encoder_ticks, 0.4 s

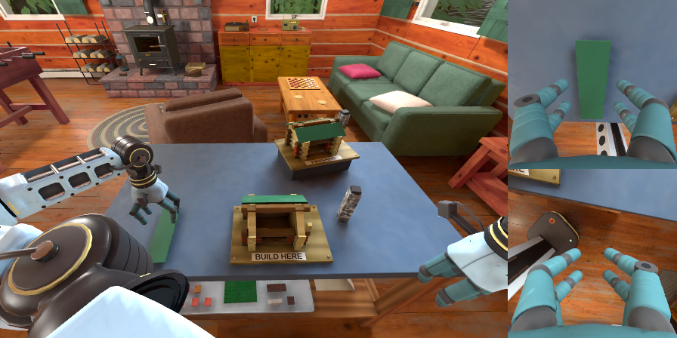R joints 84 39 -73 111 -90 104 -71, 424 -118 191, 0 0 -100, 78 -62 0, 31, tips 19 -24 131, 19 24 131, -19 24 131, -19 -24 131. L joints 96 129 -106 126 -97 86 -50, 209 494 70, -5 -5 -100, 68 -73 0, 65, tips 18 41 131, 19 -41 131, -19 -41 131, -19 41 131. Torso joints 667. Base. Head 40 42. Camera 115 55 574, 57 48 -67, 64 -77 0
3006,2493,1213,3306,1026,3229,1243,31,19,-24,131,19,24,131,-19,24,131,-19,-24,131,3141,3519,844,3482,946,3030,1484,65,18,41,131,19,-41,131,-19,-41,131,-19,41,131,667,0,0,2048,2503,2525

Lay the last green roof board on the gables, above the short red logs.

3007,2493,1213,3306,1026,3230,1243,31,19,-24,131,19,23,131,-19,24,131,-19,-24,131,3152,3525,822,3481,929,3023,1477,66,18,40,131,19,-41,131,-19,-42,131,-19,41,131,666,0,0,2048,2502,2525
